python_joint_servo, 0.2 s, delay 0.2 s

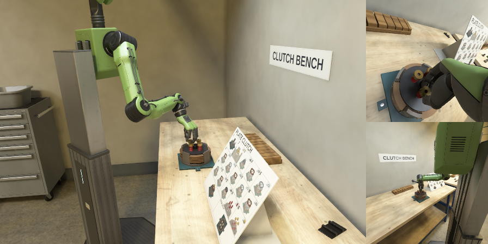R joints -24 34 117 -99 105, 273 -387 112, 1 9 -100, -5 -99 -9, 15, tips 9 31 123, 25 61 125, 5 60 124, -10 42 57. Torso joints 931. Base. Camera -659 -1279 646, 67 67 -32, 70 -71 -5
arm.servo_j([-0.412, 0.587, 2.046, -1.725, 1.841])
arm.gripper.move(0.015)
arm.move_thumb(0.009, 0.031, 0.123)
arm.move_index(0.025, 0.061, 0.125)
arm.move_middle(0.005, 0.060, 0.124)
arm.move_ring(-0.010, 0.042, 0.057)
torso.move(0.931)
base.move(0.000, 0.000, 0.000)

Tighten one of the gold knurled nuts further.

arm.servo_j([-0.377, 0.565, 2.028, -1.800, 1.920])
arm.gripper.move(0.000)
arm.move_thumb(0.022, 0.066, 0.107)
arm.move_index(0.021, 0.045, 0.118)
arm.move_middle(0.005, 0.046, 0.117)
arm.move_ring(-0.010, 0.042, 0.056)
